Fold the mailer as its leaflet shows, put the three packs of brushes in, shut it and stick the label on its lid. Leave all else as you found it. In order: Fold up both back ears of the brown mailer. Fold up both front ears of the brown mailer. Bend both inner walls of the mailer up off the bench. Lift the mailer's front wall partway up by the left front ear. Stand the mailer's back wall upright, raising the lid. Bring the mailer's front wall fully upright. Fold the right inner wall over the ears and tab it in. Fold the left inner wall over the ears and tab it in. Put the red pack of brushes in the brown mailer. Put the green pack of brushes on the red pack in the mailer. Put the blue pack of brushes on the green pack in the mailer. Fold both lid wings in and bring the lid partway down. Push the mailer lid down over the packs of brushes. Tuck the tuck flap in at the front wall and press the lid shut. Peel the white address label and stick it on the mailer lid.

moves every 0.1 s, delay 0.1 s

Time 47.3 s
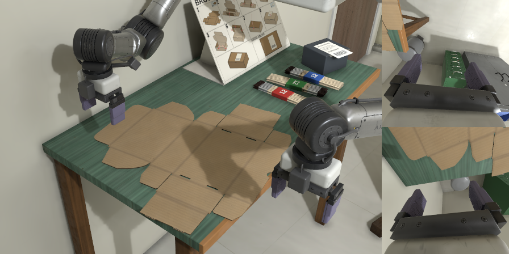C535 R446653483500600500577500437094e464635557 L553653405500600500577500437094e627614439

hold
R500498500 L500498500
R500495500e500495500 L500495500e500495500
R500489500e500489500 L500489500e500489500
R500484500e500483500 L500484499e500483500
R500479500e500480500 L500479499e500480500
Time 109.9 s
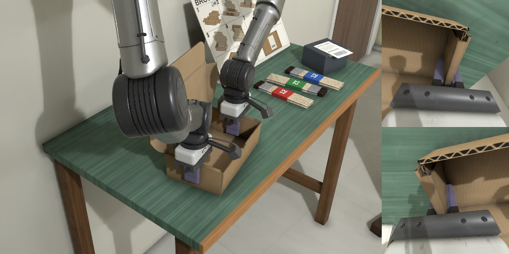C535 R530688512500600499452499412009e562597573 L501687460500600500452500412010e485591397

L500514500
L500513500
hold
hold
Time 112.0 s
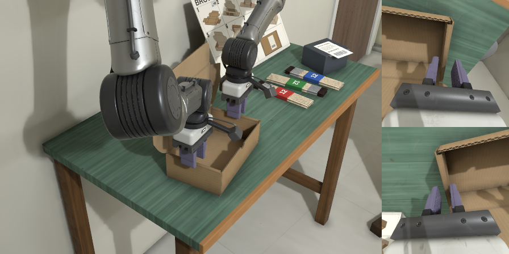C535 R531671514500600499451499413022e565593580 L501668459500600501444501417031e482586389

R528493536500504500540 L494471492506539502500
R532499539500505500532 L495473490506541502500
R535502541500505500500e519470528 L495473489506542502500
R535502541500505500500e516469527 L495473490505541502500
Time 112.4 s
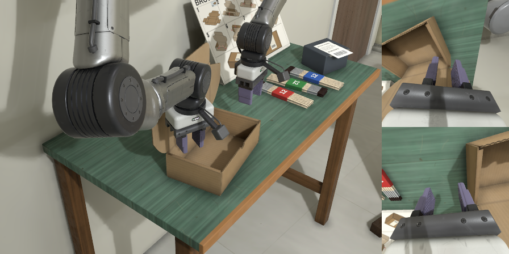C535 R543668528500600499446499416056e574583591 L499656456500599510409504459031e469581382

R534502541500505500500e515469524 L494474490505540502500
R535502541500505500500e515469522 L495474490506540501500
R534502540500505500500e513471520 L494474490506540501500
R533501540500506500500e511472518 L490475494506537501500
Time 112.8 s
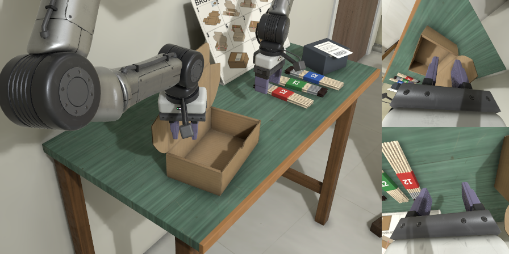C535 R558669545499600499440499420066e581570602 L496644451506598517402503517031e454575378

R532501539501505500500 L475481504506525500500
R529501536501504500500 L463487513505513499500
R522501528500503500500 L461492516504505498500
R516501520500503500500 L470495514504502498500
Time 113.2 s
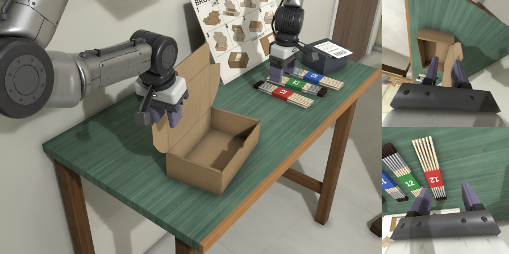C535 R571669561499600500434499425066e585559608 L485636454512597521412500548031e440568377

R510501510 L482498509
R505501504 L491500504
hold
hold
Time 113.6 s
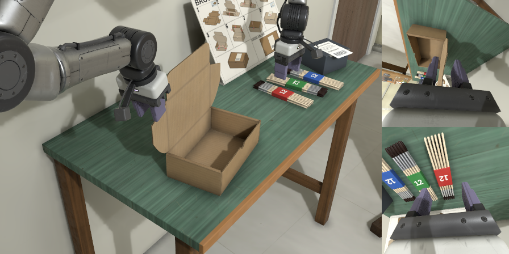C535 R575670565499600500433499426066e587556609 L478636457514596524413500549031e434566378

hold
hold
R500503501
R499517504500499500500
R499532506500498500500
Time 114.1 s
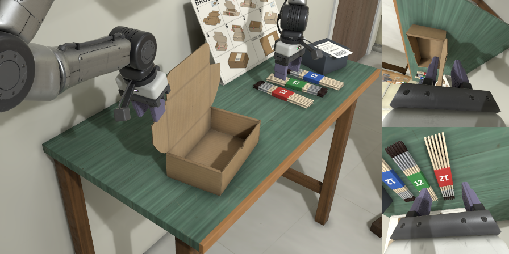C535 R575670565499600500433499426066e587556609 L478636457514596524413500549031e433566378

R499540505500498500500
R500540502e489529484
R500533501e490524486
R499523500500500500477
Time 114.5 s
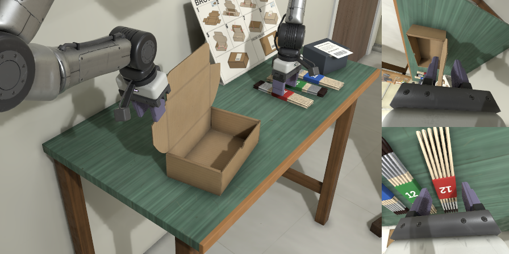C535 R575687567499600500434499424066e584566604 L478636457514596524413500549031e434566378

R501511500
hold
hold
R500500500
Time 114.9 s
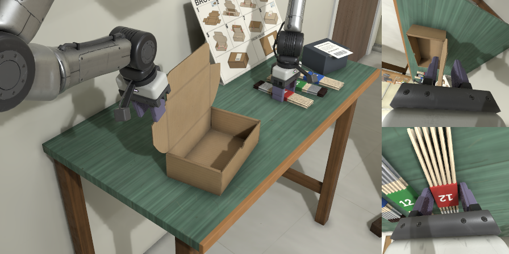C535 R575691567499600499434499425053e582571600 L478636457514596524413500549031e434566378

hold
hold
hold
R500480500
R500460499500499500500
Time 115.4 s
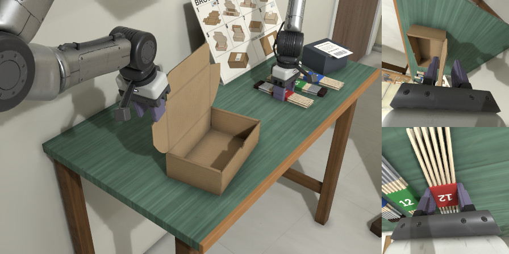C535 R574691567499600500434499425046e582571600 L478636457514596524413500549031e434566378

R499447497500496500500
R493449491500492500500
R483464475500480500500e495490511
R475483460500468500500
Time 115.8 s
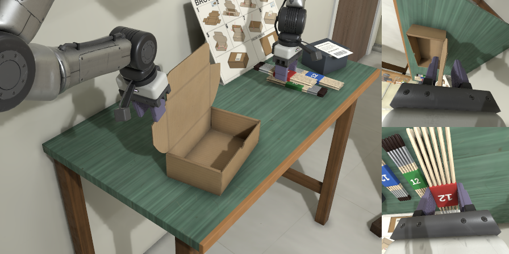C535 R573670564500600500441500419046e586558609 L478636457514596524413500549031e434566378

R468494451500461500500
R468497448500459500500
R468498449500459500500e475538483
R467499449499459500500e469540481
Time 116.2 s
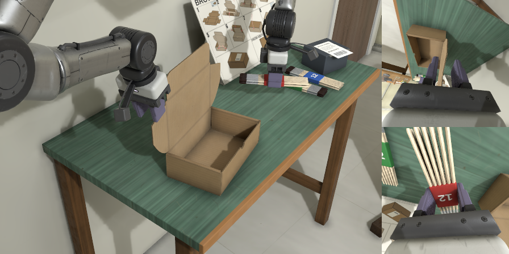C535 R560667544500600500494500400046e580567606 L478636457514596524413500549031e434566378

R466499449499458500500e465540478
R468498449500458500500e462540475
R468497449500458500500e458539471
R467498449500459500500e454536468
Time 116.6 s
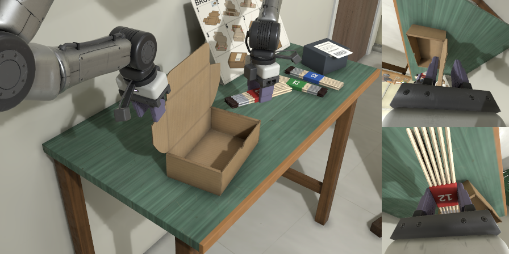C535 R546666523500600499552499415046e565584597 L478636457514596524413500549031e434566378

R466499450500464500500e453532464
R465501449500470500500e453529460
R462503449500482500500e459525456
R461504451500493500500e466520454
